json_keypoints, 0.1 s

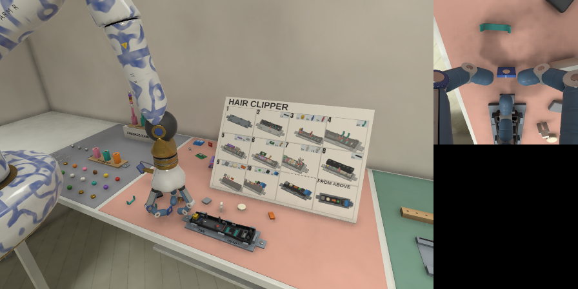R 340 -256 15, 0 -1 -100, 86 -50 0, 33, tips 0 -25 132, 21 12 132, -21 12 133. Base. Camera -67 -596 467, 81 40 -44, 43 -90 -2
{"arm": {"points": [340.1, -255.1, 134.9, 316.9, -242.5, 14.8, 363.0, -269.4, 14.9], "thumb": [0.0, -25.2, 132.4], "index": [21.1, 12.4, 132.5], "middle": [-21.0, 12.4, 132.6]}, "base": [0.0, 0.0, 0.000]}

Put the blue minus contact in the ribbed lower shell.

{"arm": {"points": [340.3, -254.8, 135.4, 318.6, -243.1, 15.3, 361.9, -268.3, 15.5], "thumb": [0.0, -22.2, 132.4], "index": [19.1, 11.4, 132.5], "middle": [-19.0, 10.4, 132.6]}, "base": [0.0, -0.2, 0.000]}
